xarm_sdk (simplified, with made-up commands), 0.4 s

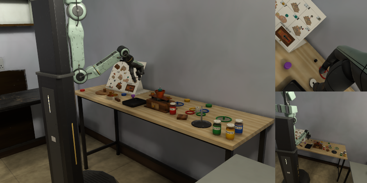R 477 -138 1002, 8 -9 -99, 100 3 7, 16, tips 19 32 149, 20 81 150, 8 52 89, -13 48 80. Base. Camera -937 -1375 1391, 73 64 -25, 65 -76 -3
arm.set_servo_cartesian([477.2, -138.3, 1002.1, 175.7, 5.4, 91.1])
arm.set_gripper_position(118)
arm.move_thumb(19.3, 31.5, 148.8)
arm.move_index(20.0, 81.3, 150.3)
arm.move_middle(7.5, 51.9, 89.2)
arm.move_ring(-13.4, 48.4, 79.8)
base.move(0.0, 0.0, 0.0)

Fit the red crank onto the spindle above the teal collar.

arm.set_servo_cartesian([485.1, -40.2, 985.8, 175.0, 7.7, 101.0])
arm.set_gripper_position(122)
arm.move_thumb(19.4, 31.0, 148.8)
arm.move_index(19.7, 81.4, 150.3)
arm.move_middle(7.4, 52.1, 89.6)
arm.move_ring(-13.4, 48.4, 79.9)
